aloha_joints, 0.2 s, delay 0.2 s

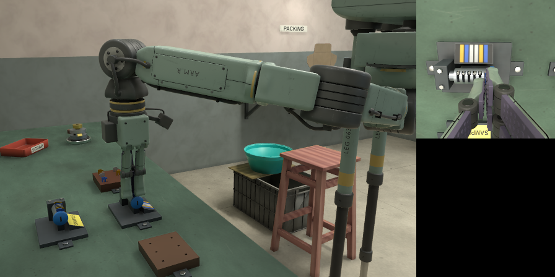R joints -8 101 84 72 81 98 133, 762 -293 883, 0 -1 -100, 32 95 -1, 0. Torso joints 583. Camera 1151 274 1158, -71 -66 -25, -68 73 0
[-0.148, 1.758, 1.475, 1.264, 1.415, 1.707, 2.328, 0.00, 0.583]

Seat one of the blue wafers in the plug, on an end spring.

[-0.148, 1.757, 1.475, 1.263, 1.415, 1.707, 2.328, 0.09, 0.583]
